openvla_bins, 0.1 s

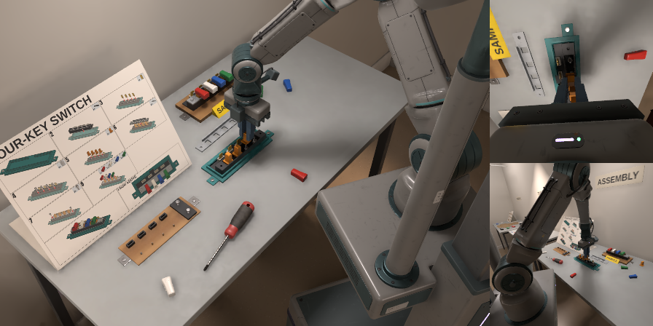R 5 -76 1413, 0 67 74, 75 49 -44, 13. Base. Camera 1076, 1 -67 -75

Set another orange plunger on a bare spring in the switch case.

128 128 128 128 128 128 16 128 128 128
